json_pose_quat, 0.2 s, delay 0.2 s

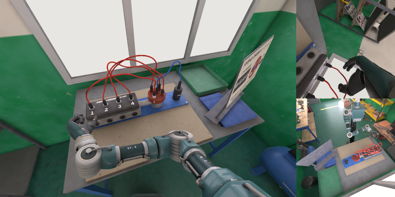R 420 269 236, 97 -6 -25, 6 100 2, 47, tips 14 16 125, 24 77 126, 6 78 125, -10 40 66, -21 39 60. Base. Camera 131 0 681, 67 0 -74, -1 -100 0
{"arm": {"position": [0.420, 0.269, 0.236], "rotation": [0.613, 0.030, 0.789, -0.013], "gripper": 0.047, "thumb": [0.014, 0.016, 0.125], "index": [0.024, 0.077, 0.126], "middle": [0.006, 0.078, 0.125], "ring": [-0.010, 0.040, 0.066], "little": [-0.021, 0.039, 0.060]}, "base": [0.000, 0.000, 0.000]}

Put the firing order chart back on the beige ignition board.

{"arm": {"position": [0.445, 0.170, 0.256], "rotation": [0.551, 0.010, 0.834, -0.040], "thumb": [0.015, 0.016, 0.125], "ring": [-0.010, 0.039, 0.066]}}
